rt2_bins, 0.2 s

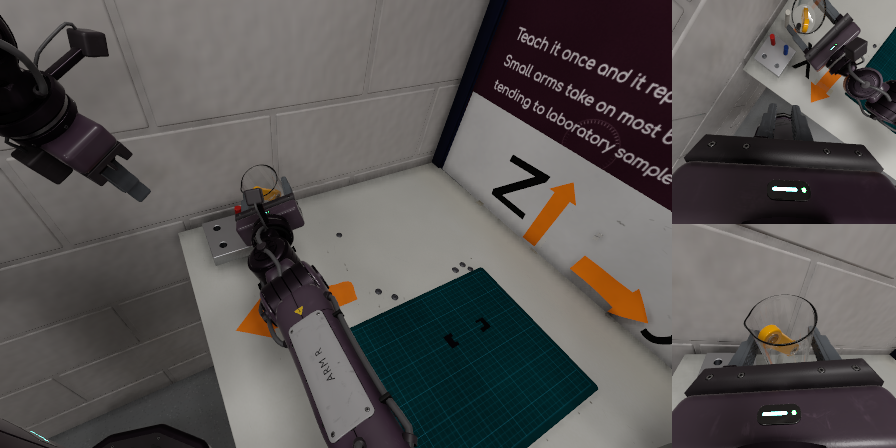R 597 -148 940, 86 49 -14, 51 -79 33, 70. L 393 -62 1081, 36 -9 -93, -24 -97 0, 21. Camera 149 -392 1378, 68 14 -72, 29 -95 9

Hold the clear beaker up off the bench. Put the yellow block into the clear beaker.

0 162 113 122 133 142 121 113 123 132 131 128 128 128 207
